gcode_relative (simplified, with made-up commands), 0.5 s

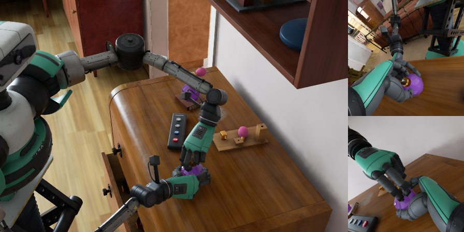R 512 198 41, 2 92 -39, 100 -2 2, 65, tips 16 8 125, 24 86 125, 7 88 125, -10 43 56, -22 42 51. L 511 206 77, 0 1 -100, 39 92 1, 38, tips 15 -20 124, 23 -73 125, 7 -74 125, -10 -40 66, -21 -39 59. Base. Camera 649 -733 1020, -16 76 -63, 98 21 0

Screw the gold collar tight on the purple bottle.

T1 G91 G1 X0.0 Y0.0 Z0.0 A0.0 B0.0 C0.0 S50.0
T2 G91 G1 X-1.6 Y-0.7 Z-0.3 A-0.1 B0.5 C53.1 S37.7
